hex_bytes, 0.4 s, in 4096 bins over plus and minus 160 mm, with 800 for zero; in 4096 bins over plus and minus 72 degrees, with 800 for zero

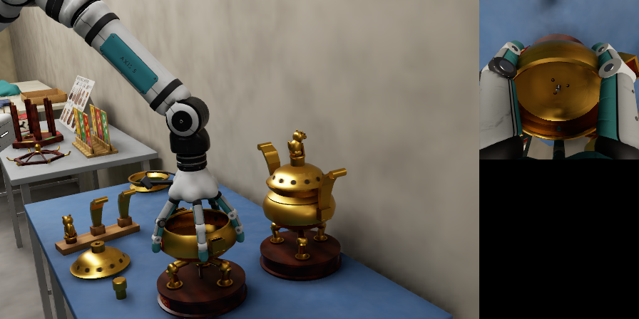R -112 450 997, 0 100 0, 88 0 47, 158, tips 0 -91 145, 83 -28 146, 50 69 147, -51 70 147, -84 -27 146. Base. Camera 587, -2 28 96, 100 6 0

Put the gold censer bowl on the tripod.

80480581F8008008001118006857B7A4773E7DF983A087FA6929F17E15AB7547D2800800800
